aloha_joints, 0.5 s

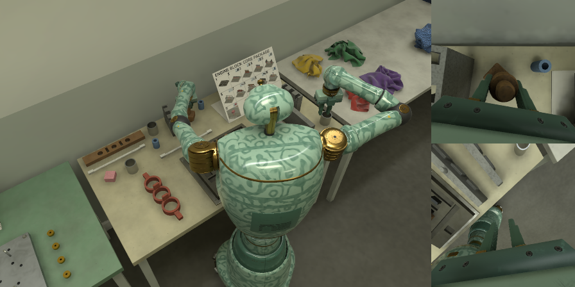R joints 106 76 -82 128 148 -127 99, 350 -328 1109, 0 1 -100, 0 -100 -1, 24. L joints 72 21 -55 39 70 -83 53, 695 316 896, 33 10 -94, 27 -96 -1, 47. Torso joints 348. Base. Camera -735 226 2221, 65 -3 -76, -9 -99 -4
[1.261, 0.366, -0.965, 0.684, 1.225, -1.447, 0.933, 0.43, 1.854, 1.329, -1.430, 2.237, 2.592, -2.225, 1.727, 0.22, 0.348, 0.000, 0.000, 0.000]

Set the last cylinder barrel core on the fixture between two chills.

[1.253, 0.420, -0.947, 0.839, 1.264, -1.560, 1.023, 0.33, 1.855, 1.333, -1.429, 2.241, 2.593, -2.225, 1.728, 0.22, 0.348, 0.000, 0.000, 0.000]
